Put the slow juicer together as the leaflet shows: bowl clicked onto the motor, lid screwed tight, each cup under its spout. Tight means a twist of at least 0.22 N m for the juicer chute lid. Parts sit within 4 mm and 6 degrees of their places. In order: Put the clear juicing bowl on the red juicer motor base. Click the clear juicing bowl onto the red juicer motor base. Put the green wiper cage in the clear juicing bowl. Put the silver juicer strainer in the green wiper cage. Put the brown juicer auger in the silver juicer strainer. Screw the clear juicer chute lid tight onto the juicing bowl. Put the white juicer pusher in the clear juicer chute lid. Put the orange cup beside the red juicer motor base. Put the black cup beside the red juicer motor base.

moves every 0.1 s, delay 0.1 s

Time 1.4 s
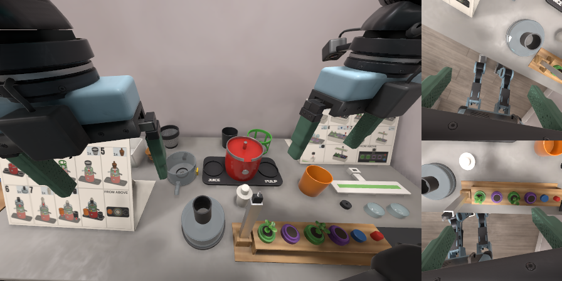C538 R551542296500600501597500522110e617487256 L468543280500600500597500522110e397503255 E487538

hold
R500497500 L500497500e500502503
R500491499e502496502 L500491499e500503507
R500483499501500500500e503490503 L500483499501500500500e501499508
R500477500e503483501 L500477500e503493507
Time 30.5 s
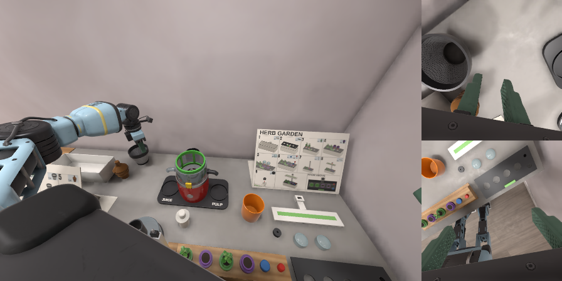C538 R589547269500600501591500460110e616491197 L409626389501600500563499422029e393555316 E523538

L482511512
L494504504500499500500
L501500501
hold
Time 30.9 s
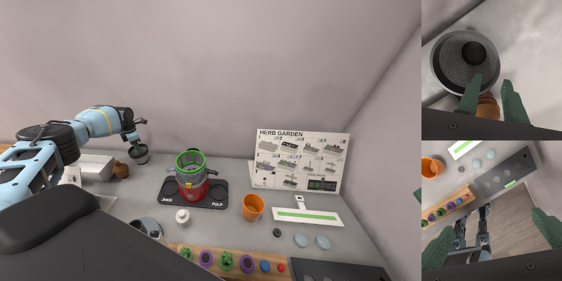C538 R589547269500600500591500460110e616491197 L400631394500600500563500423029e399559319 E523538

hold
hold
hold
L503507498
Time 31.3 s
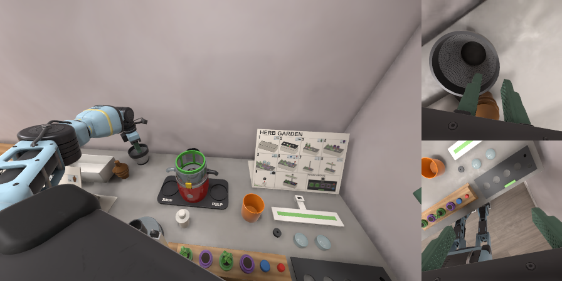C538 R589547269500600500591500460110e616491197 L400631394500600500564500423029e399559320 E523538

L506515496
L505519496e501504500
L503517498
L501510500
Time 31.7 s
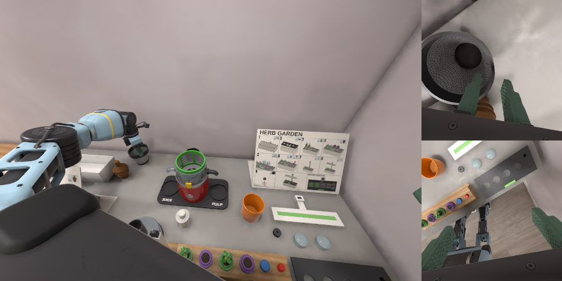C538 R589547269500600500591500460110e616491197 L402637393500600500564500423029e400560319 E523538

L500504500
hold
L500500500500501500471
hold
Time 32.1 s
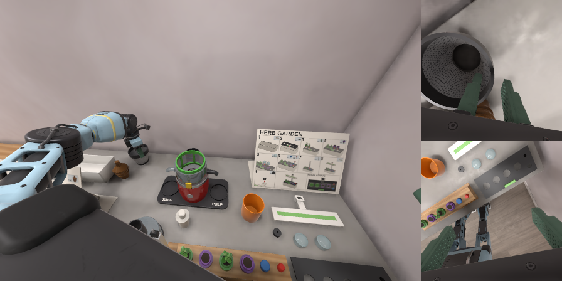C538 R589547269500600500591500460110e616491197 L402639393500600500564500423029e400561320 E523538

L500500500
hold
hold
hold
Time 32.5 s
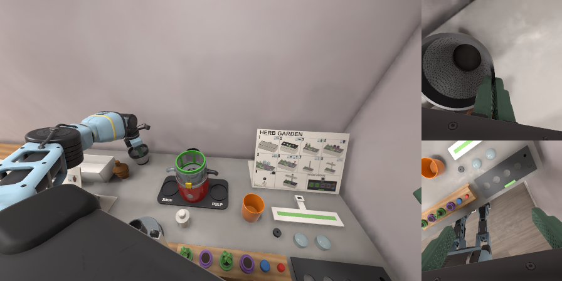C538 R589547269500600500591500460110e616491197 L402639393500600500563500422004e401561320 E523538

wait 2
L502487499
L505474497
L513467493501497500500
L523467487500495500500
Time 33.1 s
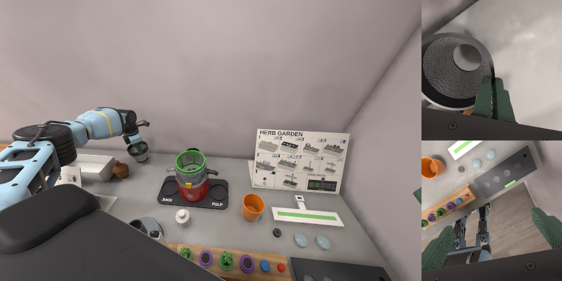C538 R589547269500600500591500460110e616491197 L404632392500600500563500423004e398558318 E523538

L531465483500494500500
L535464481500494500500
L536464479499494500500
L537464479499494500500e495485496
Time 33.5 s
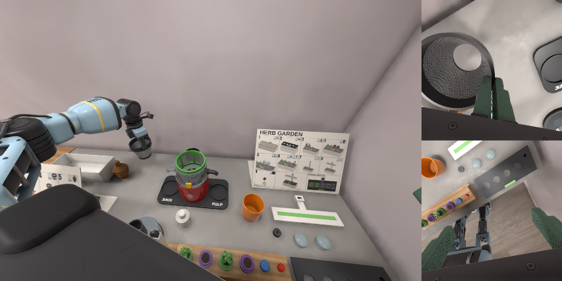C538 R589547269500600500591500460110e616491197 L417617385500600501570501429004e390552314 E523538

L537464480500494499500
L537464480500494499500
L537465479499493500500
L537464479499493500500
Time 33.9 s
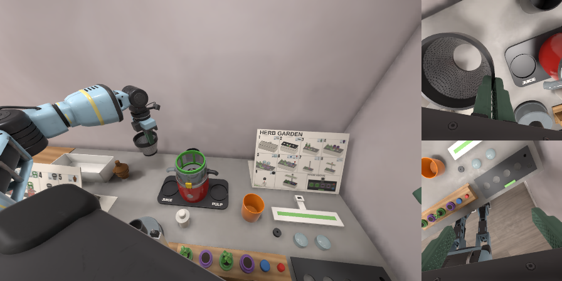C538 R589547269500600500591500460110e616491197 L431604377500600501576501435004e388546313 E523538

L538464479499494500500
L538464480500494499500e511485507
L538465480500494500500e514483508
L537465479500493500500
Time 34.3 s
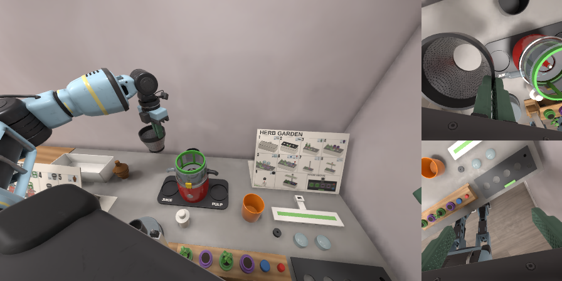C538 R589547269500600500591500460110e616491197 L449587367500600501583500444004e392541315 E523538

L540469478500492499500
L542475477500491499500
L544484475499492500500
L546492474499494500500e527489512
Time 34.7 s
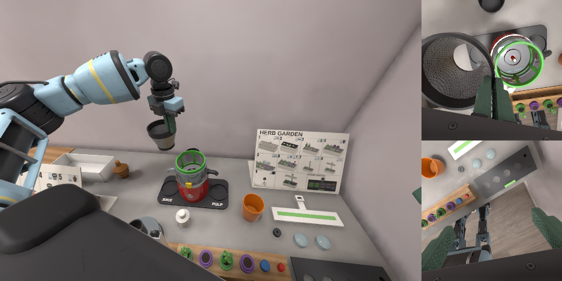C538 R589547269500600500591500460110e616491197 L464576359501600502588500453004e400536319 E523538

L547503474500494500500e529492512
L546511475500494500500e528497511
L538515479500495499500e526501510
L529514484500496499500e519502507
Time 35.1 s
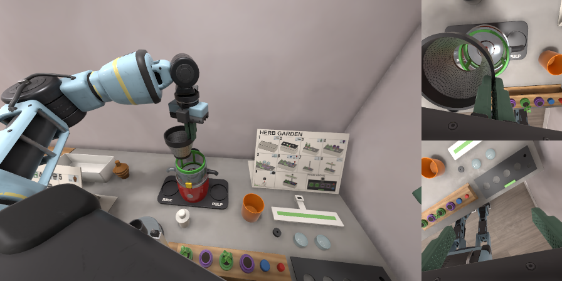C538 R589547269500600501591500460110e616491197 L484576349500600501592501462004e412533324 E523538

L515509492
hold
L499501500
L499500500
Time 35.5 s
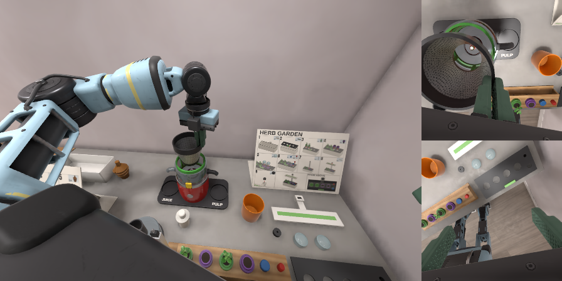C538 R589547269500600500591500460110e616491197 L492580344501600502594500465004e417533326 E523538

L500502501
L500510504500500501500
L499521507
L499529506
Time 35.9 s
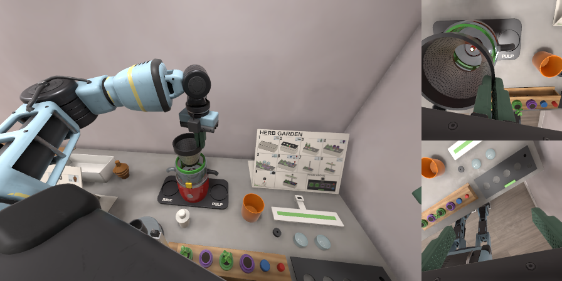C538 R589547269500600501591500460110e616491197 L491583345500600501594500465004e417534326 E523538

L499533503
L500532500
L500528499e499509501
L500516500
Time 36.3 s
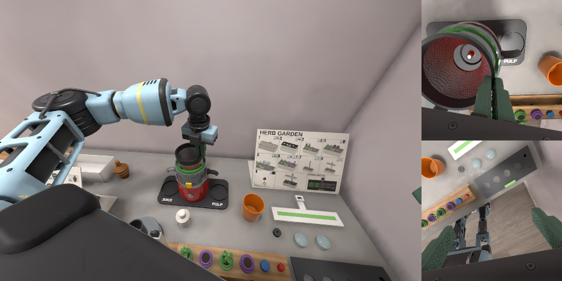C538 R589547269500600500591500460110e616491197 L491595346500600501594500465004e417540327 E523538

hold
L500499500
hold
L500501500
L501503500
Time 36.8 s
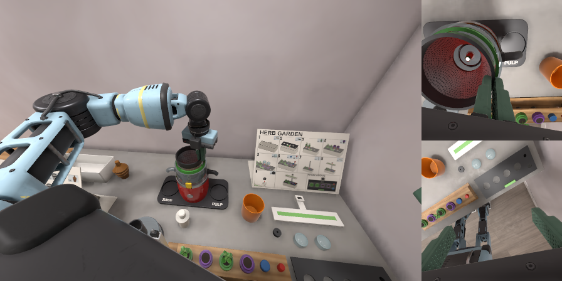C538 R589547269500600501591500460110e616491197 L491599346500600502594500465004e417541327 E523538

L501505500
L501508499
L500510499
L500510500
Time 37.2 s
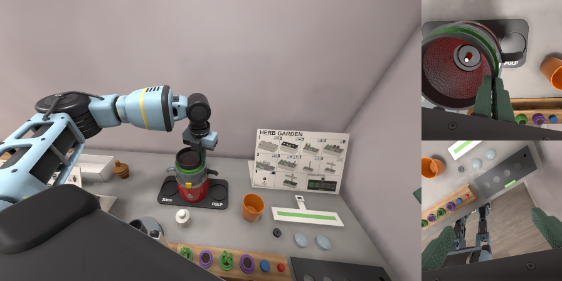C538 R589547269500600500591500460110e616491197 L491601346500600501594500465004e417542327 E523538

L500508501
hold
hold
hold
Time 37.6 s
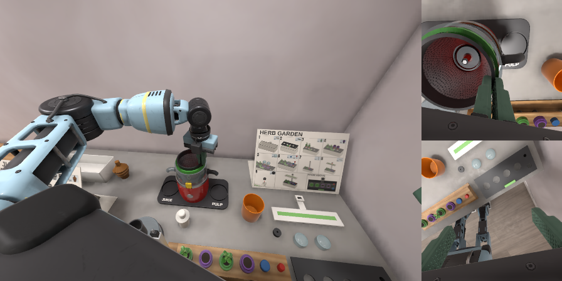C538 R589547269500600501591500460110e616491197 L491604346500600501594501465004e417544328 E523538

L500500500
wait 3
L500500500500500500519
hold
hold
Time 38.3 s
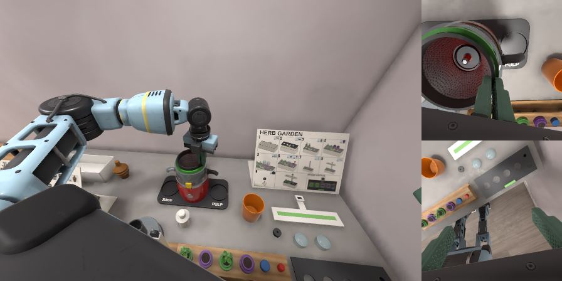C538 R589547269500600500591500460110e616491197 L491604346500600501594501465005e417544327 E523538

hold
hold
hold
L497489501
L491479502
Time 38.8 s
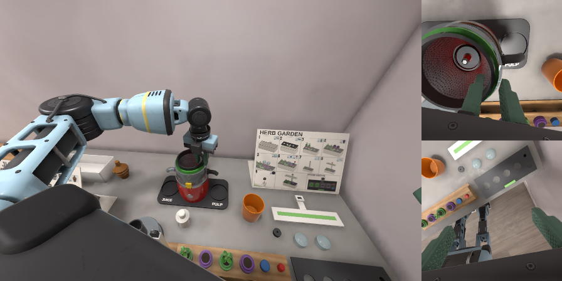C538 R589547269500600500591500460110e616491197 L491604346500600501594501465023e417544327 E523538

L478478505501500500503
L464484508500501500504
L454488511
L450491513500501500500e463498482
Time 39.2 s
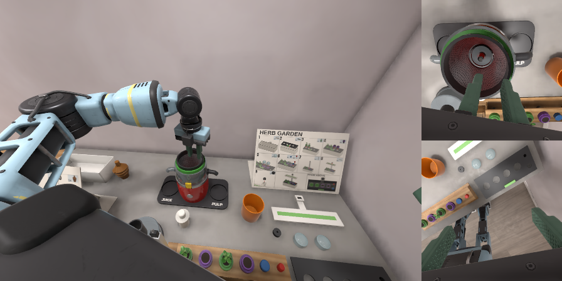C538 R589547269500600501591500460110e616491197 L485597348500600502594501465027e409541325 E523538

L450496513e464499480
L450501512500501500505
L450508513500502501500
L450514513500502501500
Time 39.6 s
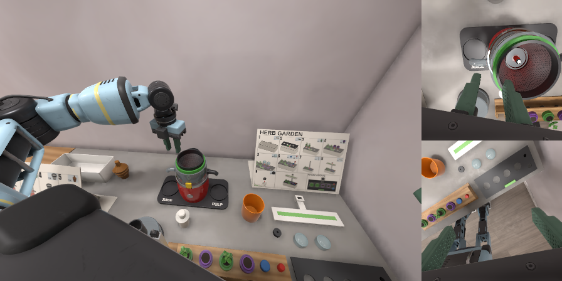C538 R589547269500600501591500460110e616491197 L461594353501600502593500463032e393542316 E523538

L451517512
L452518512500501500504
L453520512
L453520512500501500500
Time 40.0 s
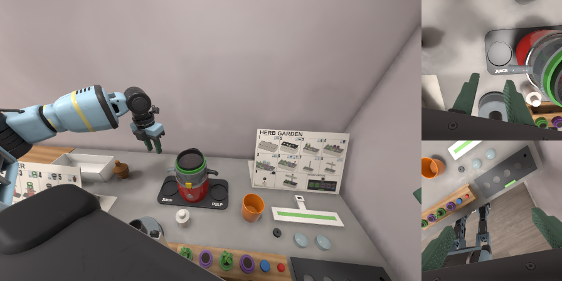C538 R589547269500600500591500460110e616491197 L440601359500600501592500461036e382546307 E523538

L453520512500502501500
L453519512500502501504
L453519512
L452519512500501500500
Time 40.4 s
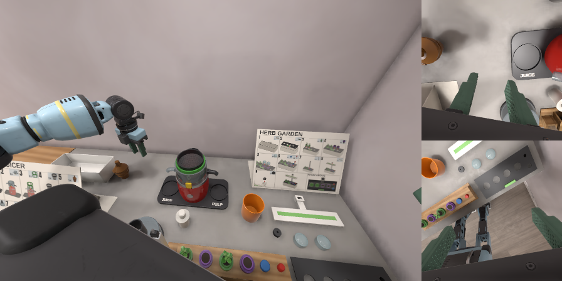C538 R589547269500600501591500460110e616491197 L420609364500600501591500458040e376549301 E523538

L453519512
L453520512500501500504
L453520512e499500498
L453519512501501500500
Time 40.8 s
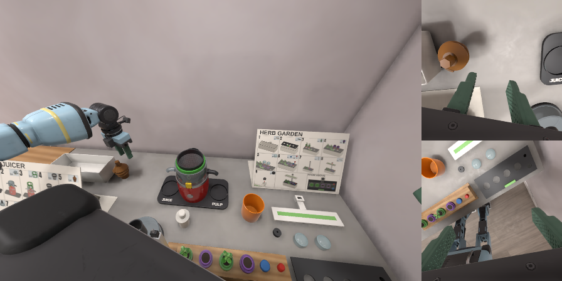C538 R589547269500600501591500460110e616491197 L399618369500600500590500457044e373551298 E523538

L457517512501502500500
L462517509
L478509506
L492503502501500501503
